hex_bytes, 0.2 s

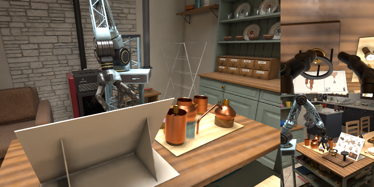R -147 295 817, 10 98 -19, 93 -2 38, 44, tips 0 -35 176, 30 124 157, 0 32 178, -30 124 157. Camera 436, -1 28 96, 100 3 0

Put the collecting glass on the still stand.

7D4A7473481D8499969F58007E9801800800800800821800800800800
